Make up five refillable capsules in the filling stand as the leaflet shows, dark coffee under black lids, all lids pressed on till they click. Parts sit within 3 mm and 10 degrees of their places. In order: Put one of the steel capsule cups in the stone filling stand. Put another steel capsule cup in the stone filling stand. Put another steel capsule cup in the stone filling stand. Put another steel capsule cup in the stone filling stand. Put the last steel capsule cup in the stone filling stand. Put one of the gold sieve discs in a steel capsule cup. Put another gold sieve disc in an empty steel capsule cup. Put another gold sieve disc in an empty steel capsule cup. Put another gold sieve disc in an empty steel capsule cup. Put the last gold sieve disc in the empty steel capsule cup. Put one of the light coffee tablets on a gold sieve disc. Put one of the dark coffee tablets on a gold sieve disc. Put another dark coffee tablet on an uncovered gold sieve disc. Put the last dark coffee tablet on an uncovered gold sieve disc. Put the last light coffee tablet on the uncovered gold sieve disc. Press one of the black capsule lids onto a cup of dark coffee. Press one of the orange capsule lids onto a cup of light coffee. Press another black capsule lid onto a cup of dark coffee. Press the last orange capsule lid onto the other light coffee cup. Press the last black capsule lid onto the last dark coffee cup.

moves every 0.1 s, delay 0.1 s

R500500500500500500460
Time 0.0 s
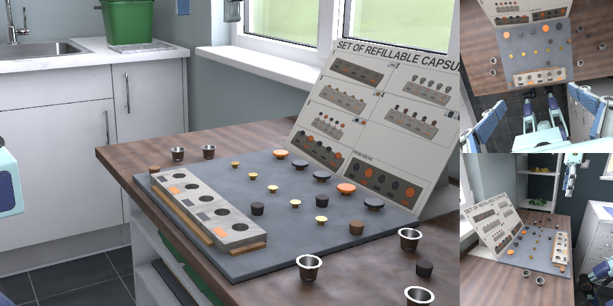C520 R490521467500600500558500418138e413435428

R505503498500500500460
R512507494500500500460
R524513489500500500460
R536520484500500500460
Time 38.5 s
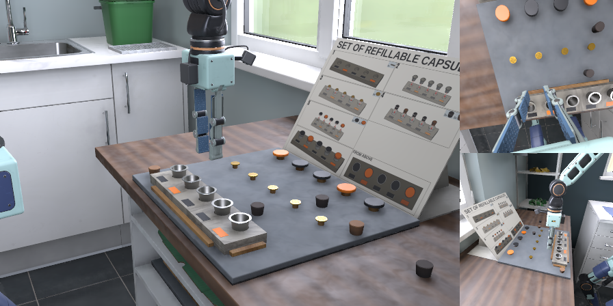C520 R491583492500600500557500418036e443451452

R524512541
R520521534
R512523520
R505518508
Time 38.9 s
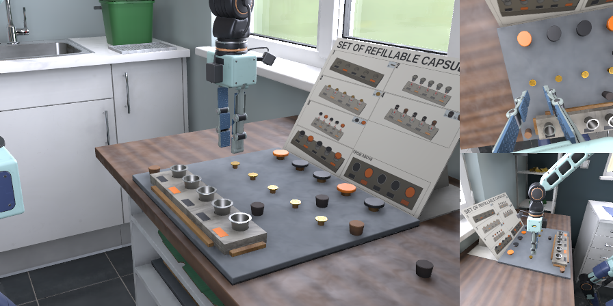C520 R501588510499600499557500418036e451463463

R501510501
hold
hold
hold
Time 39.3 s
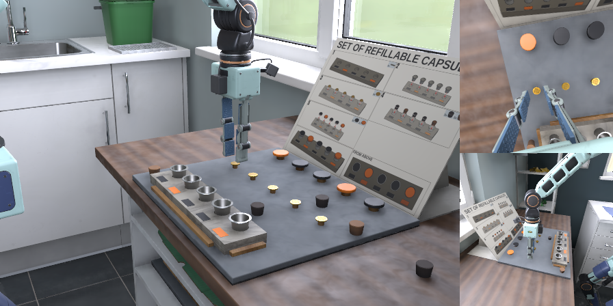C520 R502594512500600500557500418036e453466465

R500508500
R501516500
R501514500
R500505500
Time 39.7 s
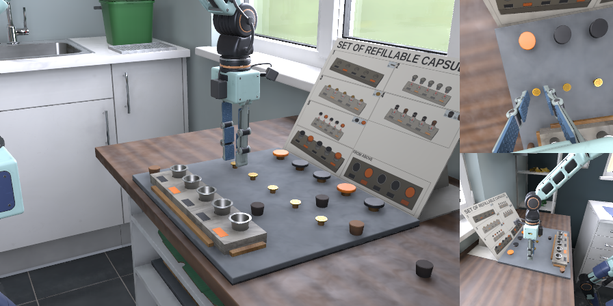C520 R502597512500600500557500418036e455468466

hold
R500500500
hold
R500500500500500500479
hold
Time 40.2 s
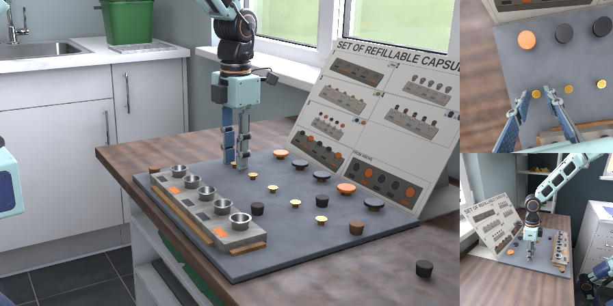C520 R502598512500600500557500418036e455469466

hold
hold
hold
hold
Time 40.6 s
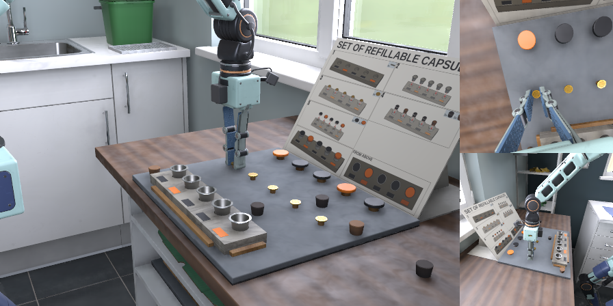C520 R502598512500600500557500418018e455469466

R500500500500500500496
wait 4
R500494500
R500486500
R497471498
R493461494
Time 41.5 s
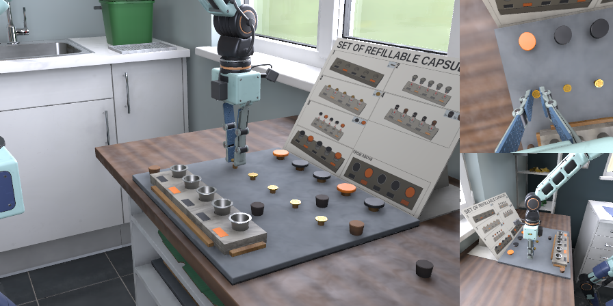C520 R502595512500600500557500418018e454467466

R484461487
R475470480
R467485474
R464497471
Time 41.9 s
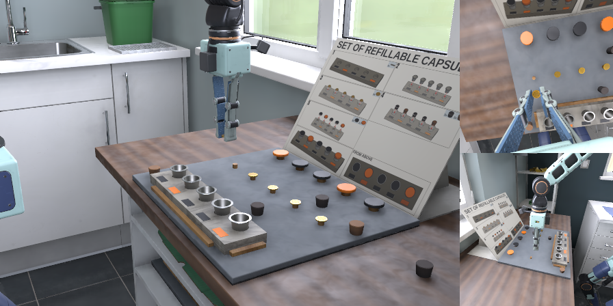C520 R496580506501600501557500418018e445455458

R464505470
R466508472
R474508479
R484505487
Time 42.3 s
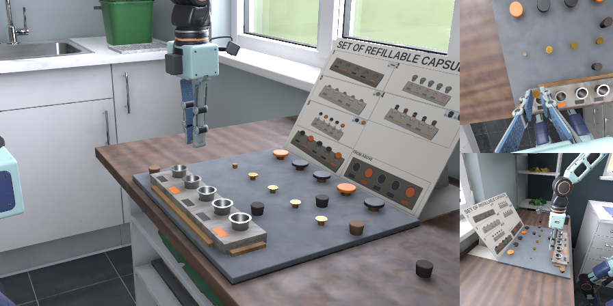C520 R480580494500600501557500418018e436447451

R493503494
R498501499
hold
hold
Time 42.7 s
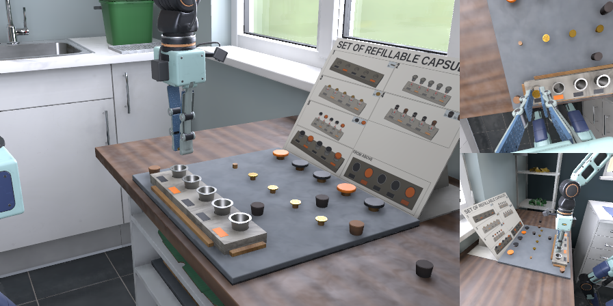C520 R476582490500600500557500418018e434446449

R497508498
R495515496
R495516497
R497512498
